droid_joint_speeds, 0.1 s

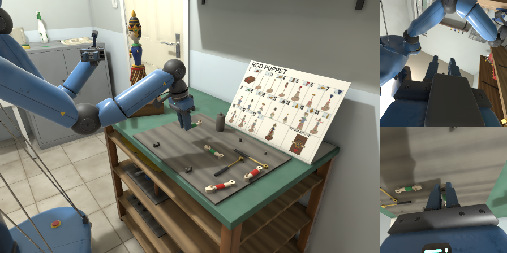R joints -8 41 76 2 -106 -10, 681 -129 81, 19 7 -98, -31 95 0, 16. L joints 25 11 122 119 -108 139, 379 151 306, -13 -98 13, 99 -13 1, 28. Torso joints 543. Base. Camera 397 -952 520, 31 84 -45, 94 -34 0

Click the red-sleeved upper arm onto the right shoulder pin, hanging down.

[0.07, -0.06, 0.13, 0.06, -0.05, -0.05, 1.00, -0.09, -0.04, 0.15, -0.07, 0.07, 0.05, 0.70, 0.000, 0.034, -0.090, 0.00]
